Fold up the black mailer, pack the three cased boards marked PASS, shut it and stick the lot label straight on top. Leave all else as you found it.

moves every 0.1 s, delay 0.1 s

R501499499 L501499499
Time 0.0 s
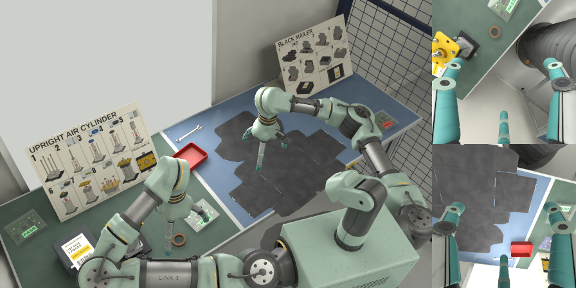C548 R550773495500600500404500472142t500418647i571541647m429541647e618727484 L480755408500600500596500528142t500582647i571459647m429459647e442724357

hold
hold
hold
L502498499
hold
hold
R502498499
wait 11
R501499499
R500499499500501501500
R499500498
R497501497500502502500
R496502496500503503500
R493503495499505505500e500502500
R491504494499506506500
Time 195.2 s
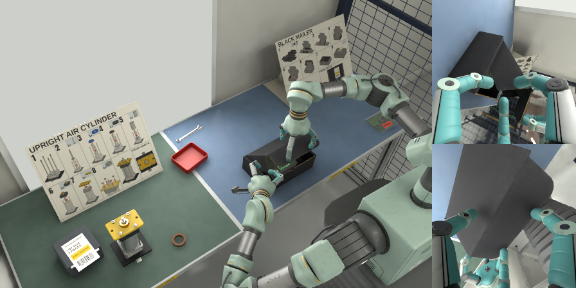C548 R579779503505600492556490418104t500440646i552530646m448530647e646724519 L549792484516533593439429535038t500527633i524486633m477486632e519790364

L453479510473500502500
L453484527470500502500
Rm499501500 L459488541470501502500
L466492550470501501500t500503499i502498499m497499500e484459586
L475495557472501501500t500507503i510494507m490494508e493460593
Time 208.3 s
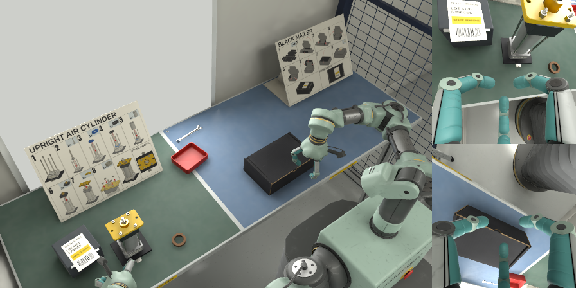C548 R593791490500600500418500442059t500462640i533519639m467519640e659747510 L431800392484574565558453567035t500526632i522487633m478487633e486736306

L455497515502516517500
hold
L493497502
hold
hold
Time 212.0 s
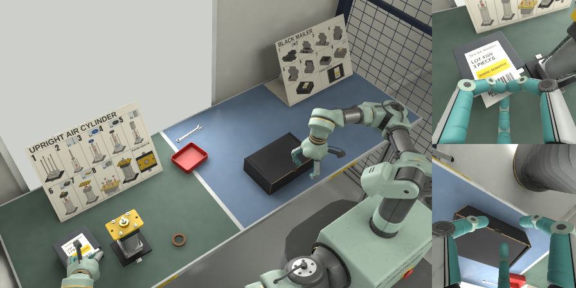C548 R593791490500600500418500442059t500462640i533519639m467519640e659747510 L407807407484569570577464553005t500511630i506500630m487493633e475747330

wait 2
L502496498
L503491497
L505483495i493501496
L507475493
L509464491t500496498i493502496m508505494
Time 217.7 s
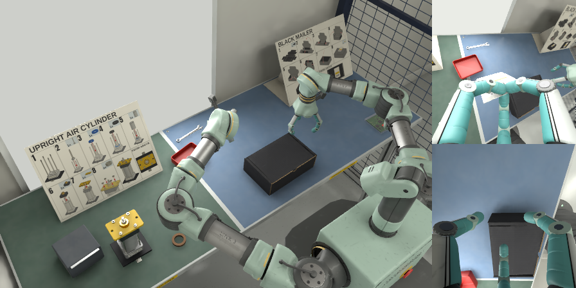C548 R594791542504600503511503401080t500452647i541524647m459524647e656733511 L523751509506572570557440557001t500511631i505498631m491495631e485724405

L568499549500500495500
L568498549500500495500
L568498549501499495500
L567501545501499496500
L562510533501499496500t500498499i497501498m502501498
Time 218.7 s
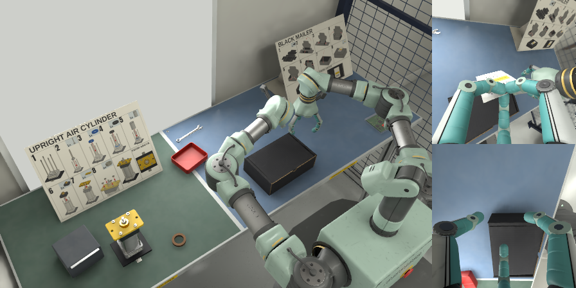C548 R594791542504600503511503401080t500452647i541524647m459524647e656733511 L565766527511571570551436557001t500511631i504498631m491495631e511732433

L520543472
hold
hold
hold
hold
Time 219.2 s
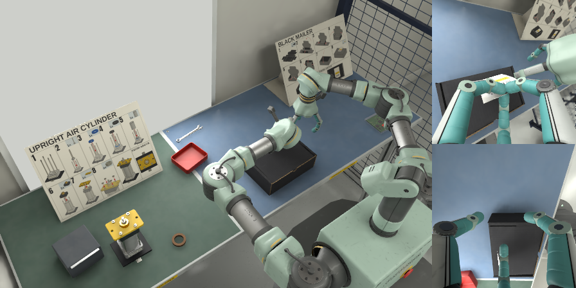C548 R594791542504600503511503401080t500452647i541524647m459524647e656733511 L570777520511571570551436557001t500511631i504498631m491495631e510738433

hold
hold
hold
R499498498 L499498498
R498498497 L498498498
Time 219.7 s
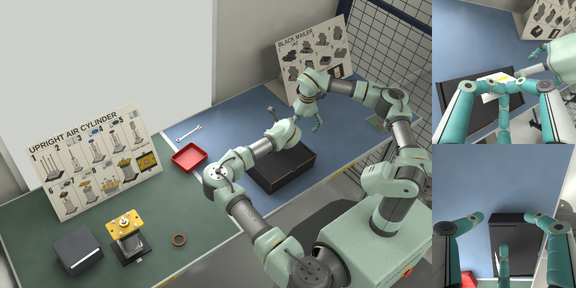C548 R594791542504600503511503401080t500452647i541524647m459524647e656733511 L570777520511571570551436557001t500511631i504498631m491495631e510738433

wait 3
L500499499
hold
hold
L500502497498501503500
L501507496495501507500
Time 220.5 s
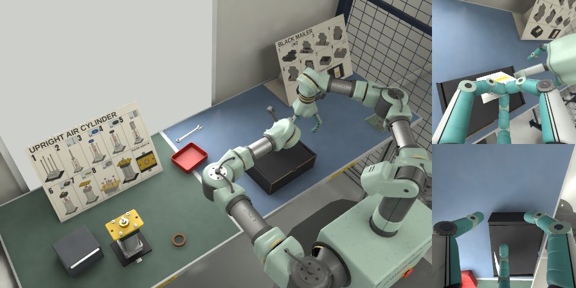C548 R593791542504600503511503401080t500452647i541524647m459524647e656733511 L569777520511571570551436557001t500511631i504498631m491495631e510738432

L501511496494501508500
L501512497495501506500
L501512497
L501511496
L503512494
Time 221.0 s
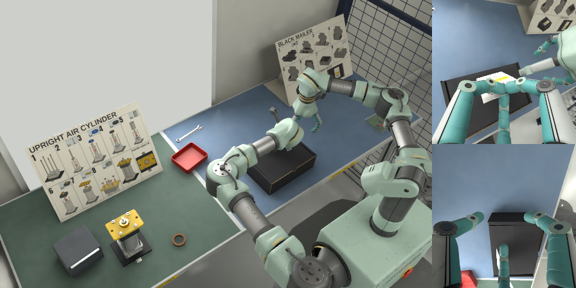C548 R594791542504600503511503401080t500452647i541524647m459524647e656733511 L570782519507576565556443560001t500511631i504498631m491495631e512737434

L505513490
L509515486i497501499
L512517483
L513520481
L513521481
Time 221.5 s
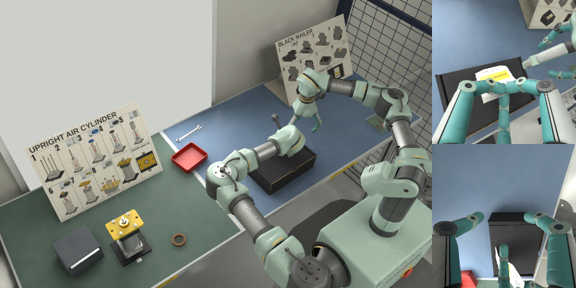C548 R593791542504600503511503401080t500452647i541524647m459524647e656733511 L573789515507576565557443560001t500511631i504498631m491495631e512741434

R493502488 L511522483t500498500
R483506473 L510523485
R473511458500499500500 L509523487
R468514451 L507521488
R474517458 L505516491
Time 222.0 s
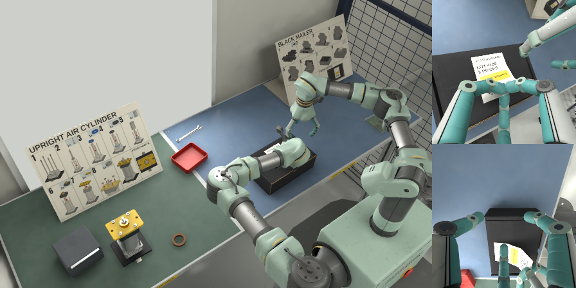C548 R589793535504600503511503401080t500452647i541524647m459524647e653735511 L576797510507576565557443560001t500510632i504498631m491495631e513747434

R483521473 L503509494m502501499
R493524487 Lt500498498i496501497m504502498
R498524495 Lt500497497i495502496
R500517497 Lt500496497i494502496m505503497
Lt500496497i493503495m506503496
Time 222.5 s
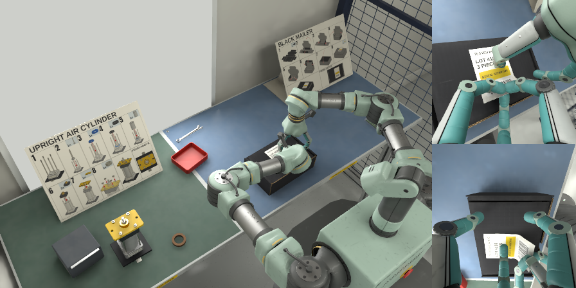C548 R583802526504600503511502401079t500452647i541524647m459524646e650740511 L577801509507576565557443560001t500510631i505499631m491495631e514749434

R500498498 L500498498t500496497i493503495
hold
Lm506503495
R500498499m498501501
Li493502495
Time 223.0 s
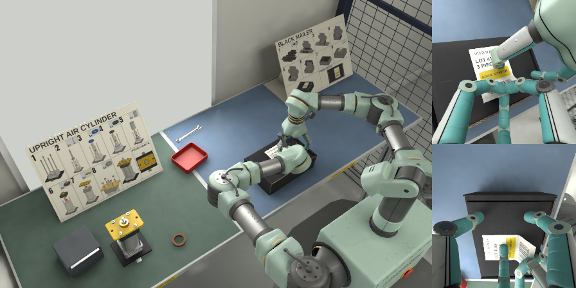C548 R583802526504600503511502401079t500452647i541524647m460524646e650740511 L577801509507576565557443560001t500510631i505499631m491495631e513749434

Rm497501501 Lt500498498i495501497m504502497
R500504498 Lt500499499i496501498m502501498
R500509498501500499500 L500497498t500499500i497500499m501501499
R500510498 Lt500501500i500499500m500500499
Rm496501501 Lt500504500i505496500m497498500
Lt500506501i509494501m495497501
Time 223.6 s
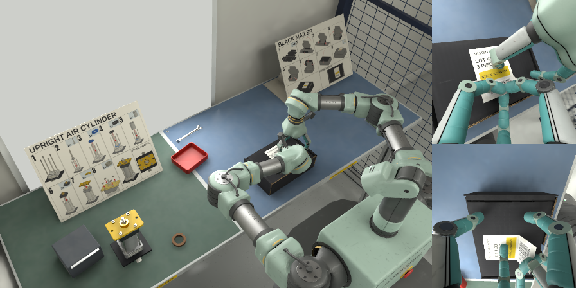C548 R583802526503600503512503401078t500452647i541524647m461523645e650741511 L578800508507575565557443560004t500512632i505497631m490494632e514749434

Rm495501502 Li509494501
R502508499m494501503 Lt500503501m496498500
Rm494502503 L499499499
Rm493502503
L500499498
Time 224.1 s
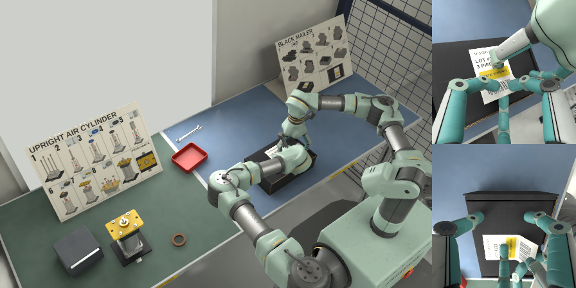C548 R583802526502600502511502401078t500452647i541524647m460524646e650741511 L577800508507575565557443560018t500517633i514491632m484490633e513749434

Rm493502503 L504499493m500501500
Rm492502503 L508498487
L514496480m501501499
Rm491502503 L518493475m502502498
L521488471e507485506
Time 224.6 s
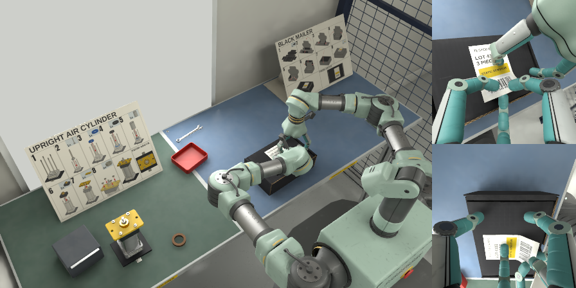C548 R583802526502600502512502401079t500452647i541524647m461525646e650741511 L580800505507575565557443560019t500517633i514491632m484490633e514748434

R501507498m490500502 L516485472e506474506
R501499499 L498478466
R500488498502502497500t500503500i497498500m498498501 L475472458500500500500t500504500i503499500m497498500
R495485493502513499500t500505499i496497499m503497498 L453469452t500511500i510495500m491494500
R487486486503527501500t500505498i496497498m504498499 L439468450
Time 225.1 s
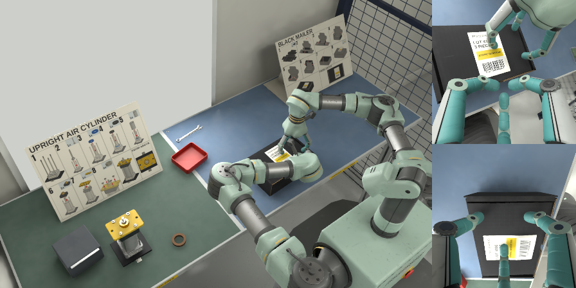C548 R583801526503600502511502401079t500454647i540523647m457524648e650739511 L581793493507575565557443560021t500519633i516491632m484491633e508737431

R482489480503540503500t500505496i496498496m505498498 L432470452m493496500
R481494477502546504500t500503497i497499497m504498497 L431473457
R480496477501549504500t500507499i491495498m511494497 L447481468
R480497478500549505500t500501498i499499498m502499497
R480497478500549505500t500507498i492495497m508496498 L487495492
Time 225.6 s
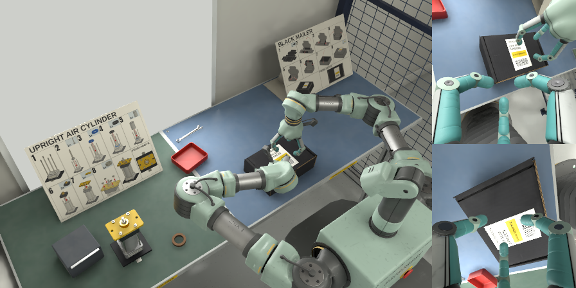C548 R575798518501600504454504411057t500463643i532518643m468518643e645743511 L556783476507575566557443559040t500528633i524486632m476486633e488731410

R481498479500548505500t500498499i503502499m497502498
R486506483500536504500
R491514489500522502500
R496520494i502501500m498501500
R499521498
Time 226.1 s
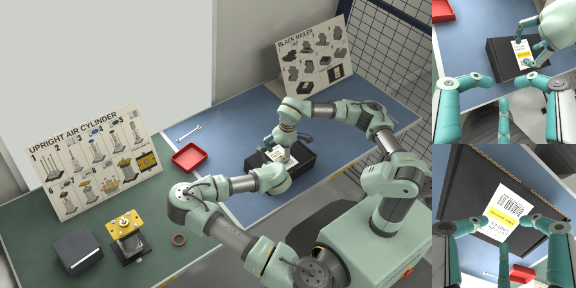C548 R570800513498600504420501439062t500461642i534520642m466520641e641749510 L555783476507575565557443559040t500528633i524486632m476486633e487731409

R501515499
R501509499
hold
hold
hold
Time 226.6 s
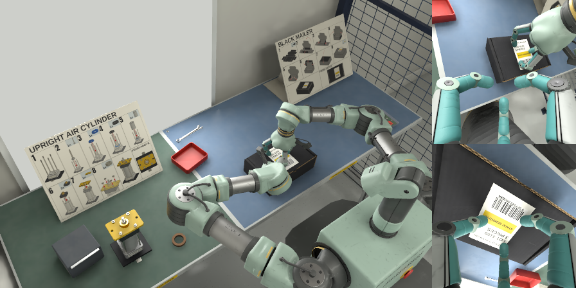C548 R570804513498600504419501441063t500460642i534519641m466520641e641751509 L555783476507575565557443559040t500528633i524486632m476486633e487731409

hold
Ri501501501
L500500500
hold
Ri501501502
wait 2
R501489498 L499495500496499500500t500505501i506496503m494497503
R505475498500499500500t500496504i505504506m497502505 L497492501492497500500t500509507i513492513m487493513
R521464502t500487505i514509507m489507506 L495488502489496500500t500521513i519489513m482489513e506479505
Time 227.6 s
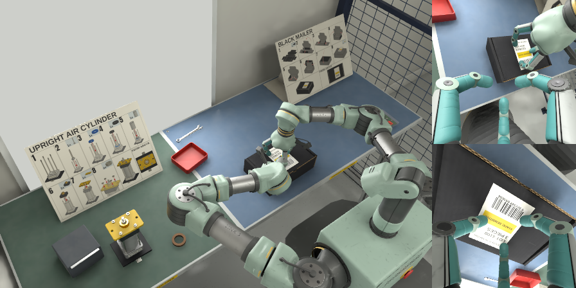C548 R570801513498600504420501440069t500458644i537522645m463521644e641750510 L554782476506578562556446563058t500535637i533481641m467481641e487730410

R541459509500499500500t500482504i516509504m485509504 L494486501487496500500e506475504
R557460514499500499500i511506500 L495485500487496500500t500511506i507496503e506477504
R565462517t500493500i505502499 L495485500487496500500m497499501
R567463518498500499500 L495486501487496500500
R567464518498500499500 L494487501486496500500t500502500
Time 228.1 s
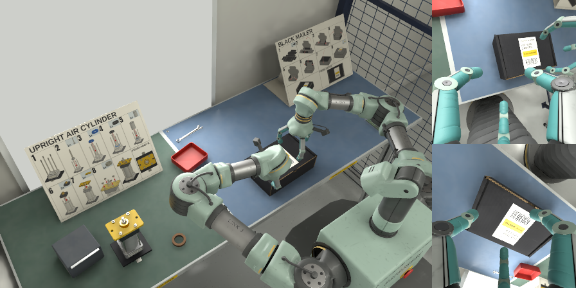C548 R589788518498600503420500440100t500442647i550529647m450529647e659740511 L552778476503587549552456573084t500549646i544475646m456475646e490721412

R566464518498500498500 L493487501486496500500
R563465517 L494487501487496500500t500501500
R546474512 L496490500
R527484506
L499497498
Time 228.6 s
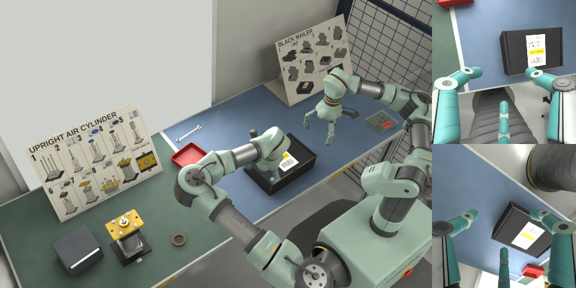C548 R611777524500600501420500440100t500442646i550529647m450529647e677732507 L550774477501593536549468581085t500550646i544475646m456475647e493716413

L498498498499500500500
hold
hold
L501499499
hold
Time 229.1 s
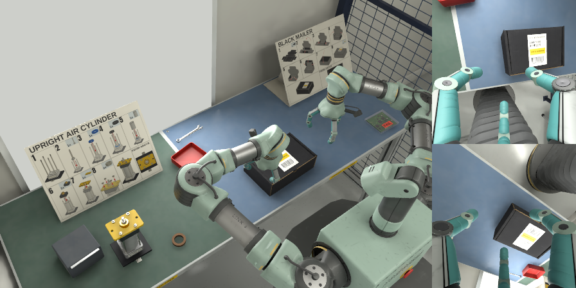C548 R611776524500600501420501440100t500442646i550529647m450529647e678732507 L550774477501594535549469581085t500550646i544475646m456475647e493716414

hold
hold
hold
hold
hold
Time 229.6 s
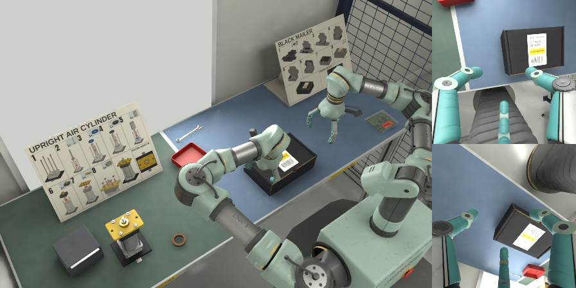C548 R611776524500600501420501440100t500442646i550529647m450529647e678732507 L550774477501594535549469581085t500550646i544475646m456475647e493716414

hold
hold
hold
hold
hold
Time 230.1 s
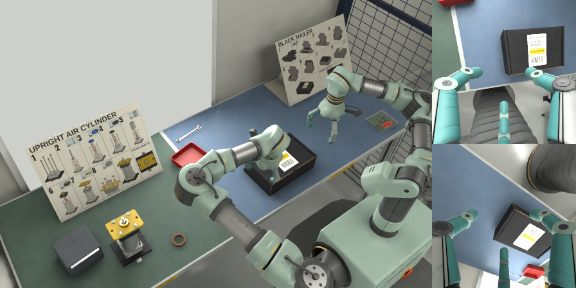C548 R611776524500600501420501440100t500442646i550529647m450529647e678732507 L550774477501594535549469581085t500550646i544475646m456475647e493716414

done
